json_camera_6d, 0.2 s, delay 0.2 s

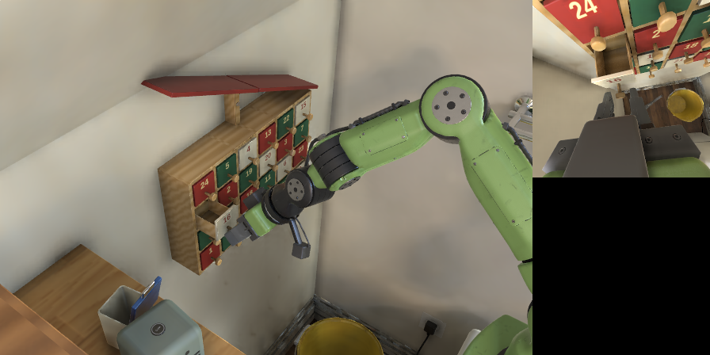R -52 106 1063, -56 42 71, 59 -41 70, 30. Camera 1846, 0 -77 -64
{"arm": {"position": [-0.052, 0.106, 1.063], "rotation": [-0.583, -0.812, 0.019, 0.588, -0.406, 0.700], "gripper": 0.030}}

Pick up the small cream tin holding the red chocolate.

{"arm": {"position": [-0.043, 0.100, 1.038], "rotation": [-0.598, -0.801, 0.001, 0.558, -0.415, 0.718], "gripper": 0.034}}
